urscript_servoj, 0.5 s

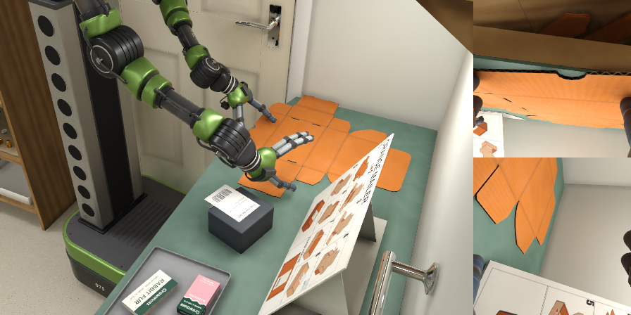R joints 0 20 54 32 -54 -76, 675 -57 107, 51 82 -28, 3 31 95, 126, tips 0 -75 146, 12 74 147, -12 74 147. L joints -31 -16 85 -61 -63 -21, 451 134 20, 71 -15 -69, 16 99 -5, 126, tips 0 75 146, 12 -74 146, -12 -74 147. Torso joints 745. Base. Camera 1040 -990 908, -40 67 -62, 85 52 2
servoj([-0.0079, 0.3513, 0.9404, 0.5509, -0.9462, -1.3330]) # right
rq_move(0) # right
set_thumb([0.000, -0.075, 0.146]) # right
set_index([0.012, 0.074, 0.147]) # right
set_middle([-0.012, 0.074, 0.147]) # right
servoj([-0.5484, -0.2860, 1.4867, -1.0726, -1.0912, -0.3705]) # left
rq_move(0) # left
set_thumb([0.000, 0.075, 0.146]) # left
set_index([0.012, -0.074, 0.146]) # left
set_middle([-0.012, -0.074, 0.147]) # left
set_torso([0.745])
set_base([0.000, 0.000, 0.0000])

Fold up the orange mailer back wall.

servoj([-0.0262, 0.3663, 0.9291, 0.5279, -0.9584, -1.3537]) # right
servoj([-0.5199, -0.3071, 1.5567, -1.0431, -1.0860, -0.4375]) # left
set_thumb([0.000, 0.075, 0.145]) # left
set_index([0.012, -0.071, 0.147]) # left
set_base([0.000, 0.000, -0.0003])
